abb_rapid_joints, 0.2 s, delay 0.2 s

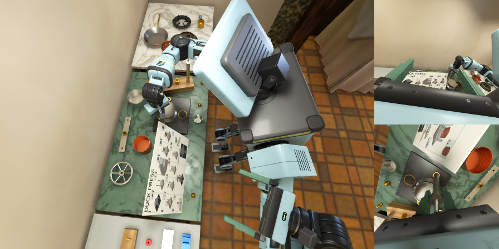R joints 112 25 -83 95 -91 97 -54, 507 -89 981, 0 0 -100, 83 55 0, 28. L joints 56 69 59 142 -70 89 37, 266 331 1329, 87 -47 -15, -46 -88 8, 110. Torso joints 428. Base. Camera 390 316 1801, -3 -37 -93, -100 8 0
T_ROB_R: MoveAbsJ [112.5,24.8,-82.7,94.8,-91.3,96.6,-53.7], vmax, fine, tool0;
T_ROB_R: g_MoveTo 27.6;
T_ROB_L: MoveAbsJ [55.5,68.9,59.0,141.8,-69.5,88.8,37.2], vmax, fine, tool0;
T_ROB_L: g_MoveTo 110.0;
Set_torso [427.7];
Set_base [0.0,0.0,0.0];

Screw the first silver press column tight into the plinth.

T_ROB_R: MoveAbsJ [111.8,24.5,-81.9,94.5,-91.7,97.2,-7.7], vmax, fine, tool0;
T_ROB_R: g_MoveTo 24.6;
T_ROB_L: MoveAbsJ [55.5,68.9,59.1,141.7,-69.5,88.9,37.2], vmax, fine, tool0;
Set_base [-0.1,0.0,0.0];
